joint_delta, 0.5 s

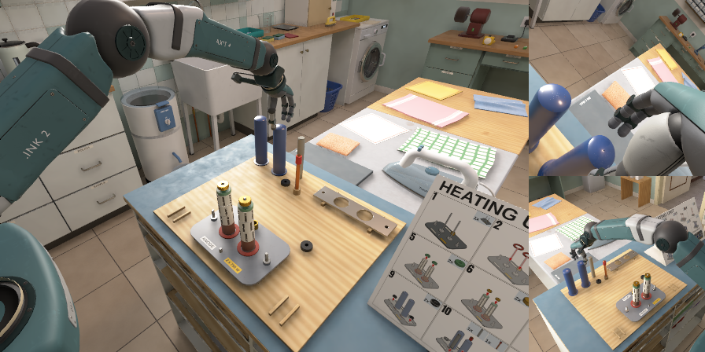R joints -11 53 60 31 0, 790 158 197, -1 0 -100, 98 19 -1, 52, tips 15 13 125, 24 80 125, 6 80 126. Torso joints 709. Base. Camera 204 -392 592, 55 58 -60, 72 -69 -2

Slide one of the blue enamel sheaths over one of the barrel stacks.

R501525508465498501t500500500i500500500m500500500
